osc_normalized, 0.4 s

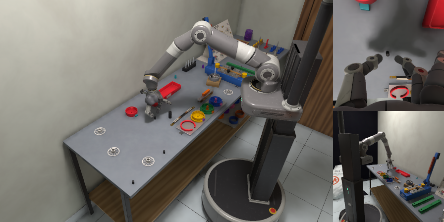R 676 -32 854, -4 -6 -100, -49 -87 7, 33, tips 0 -29 176, 30 124 157, 0 27 178, -30 125 157. Base. Camera 355 1282 1949, 14 -77 -62, -98 -18 0

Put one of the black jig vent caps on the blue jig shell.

[-0.010, 0.004, -0.063, -0.001, 0.004, -0.006, 0.68, 0.000, 0.036, 0.002, 0.000, 0.000, 0.000, 0.000, -0.026, 0.000, 0.000, 0.000, 0.000, 0.000, 0.000, 0.000]
